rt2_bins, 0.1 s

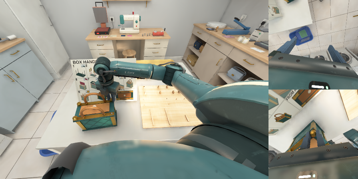R 460 -93 150, 0 0 -100, -76 -64 0, 21. L 475 377 426, 0 0 -100, -61 79 0, 110. Base. Head -29 46. Camera 100 -39 576, 61 -34 -72, -49 -87 0

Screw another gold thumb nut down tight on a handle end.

0 128 128 128 128 128 127 184 128 128 128 128 128 128 0 128 128 128 128 128
